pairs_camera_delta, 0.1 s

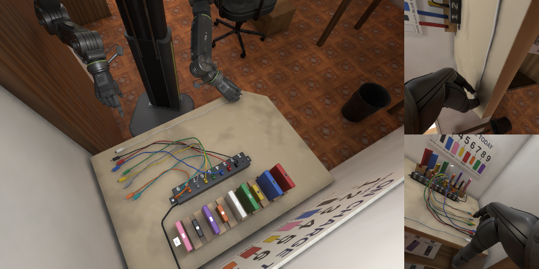R -272 -101 728, 20 60 77, 25 73 -63, 60, tips 13 -11 103, 13 88 104, 5 36 63, -9 33 56, -18 33 50. L 139 -161 905, 59 3 81, -49 -78 38, 4, tips 12 -29 104, 12 -54 107, 6 -37 62, -8 -34 54, -18 -33 49. Base. Camera 759, 1 -43 -90

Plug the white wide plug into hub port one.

R: position x=+1 y=+0 z=+0 rotation rx=+0.1 ry=-0.1 rz=+0.0 grip=+1 thumb thumb_x=+0 thumb_y=+0 thumb_z=+0 index index_x=+0 index_y=+1 index_z=+0 middle middle_x=+1 middle_y=+0 middle_z=+0 ring ring_x=+0 ring_y=+0 ring_z=+0 little little_x=+0 little_y=+0 little_z=+0 | L: position x=-1 y=+0 z=+4 rotation rx=+0.6 ry=-0.8 rz=+0.3 grip=-4 thumb thumb_x=+1 thumb_y=-11 thumb_z=-4 index index_x=+3 index_y=+18 index_z=-6 middle middle_x=+0 middle_y=+0 middle_z=-3 ring ring_x=+0 ring_y=+0 ring_z=-2 little little_x=+1 little_y=+0 little_z=-1 | base forward=+0 left=+0 turn_left=+0.0
